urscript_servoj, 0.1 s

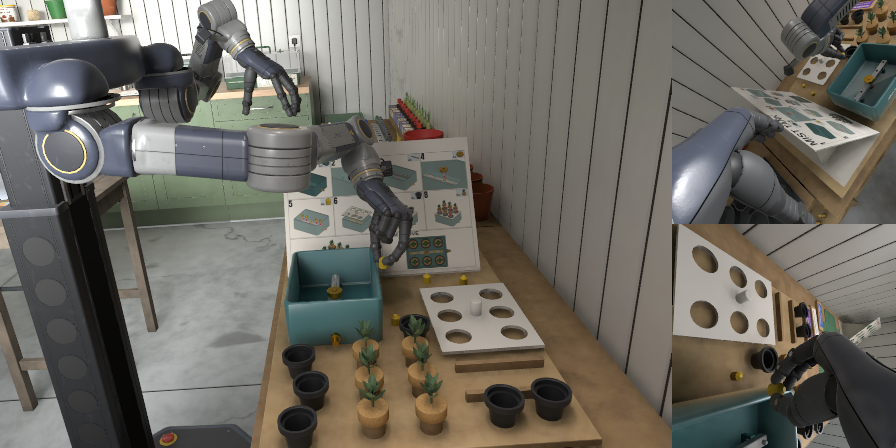R joints 6 84 -96 70 54 -111 91, 530 -107 138, -25 -33 -91, 79 -61 0, 8, tips 14 36 124, 24 58 125, 6 59 125, -10 41 57, -22 41 52. L joints 87 94 -36 130 114 -93 29, 300 227 361, 0 0 -100, -92 40 0, 96, tips 15 12 123, 21 -106 124, 4 -106 125, -13 -107 122, -28 -104 102. Torso joints 561. Base. Camera 477 -1002 560, -3 93 -37, 100 1 -6
servoj([0.0999, 1.4719, -1.6842, 1.2289, 0.9338, -1.9327, 1.5875]) # right
rq_move(234) # right
set_thumb([0.014, 0.036, 0.124]) # right
set_index([0.024, 0.058, 0.125]) # right
set_middle([0.006, 0.059, 0.125]) # right
set_ring([-0.010, 0.041, 0.057]) # right
set_little([-0.022, 0.041, 0.052]) # right
servoj([1.5219, 1.6485, -0.6217, 2.2629, 1.9888, -1.6309, 0.5078]) # left
rq_move(0) # left
set_thumb([0.015, 0.012, 0.123]) # left
set_index([0.021, -0.106, 0.124]) # left
set_middle([0.004, -0.106, 0.125]) # left
set_ring([-0.013, -0.107, 0.122]) # left
set_little([-0.028, -0.104, 0.102]) # left
set_torso([0.561])
set_base([0.000, 0.000, 0.0000])

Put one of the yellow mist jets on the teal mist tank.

servoj([0.1815, 1.5307, -1.7783, 1.4218, 0.9774, -1.8579, 1.5869]) # right
rq_move(255) # right
set_thumb([0.016, 0.044, 0.121]) # right
set_index([0.023, 0.052, 0.123]) # right
set_middle([0.006, 0.055, 0.123]) # right
set_ring([-0.011, 0.042, 0.056]) # right
set_little([-0.021, 0.042, 0.051]) # right
servoj([1.5225, 1.6468, -0.6224, 2.2644, 1.9875, -1.6308, 0.5072]) # left
